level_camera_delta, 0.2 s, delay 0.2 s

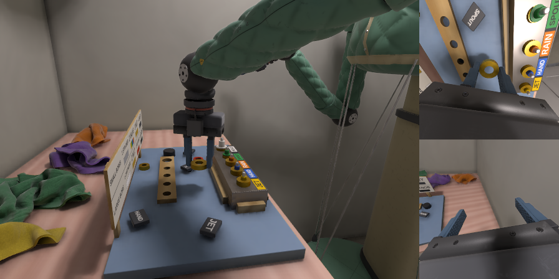R 115 22 1062, -91 37 18, 5 -34 94, 110. L -23 230 532, 0 100 0, 98 0 -21, 40. Camera 322, 0 31 95, 100 -1 0

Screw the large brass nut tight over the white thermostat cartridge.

R500500500 L518481544500410500494
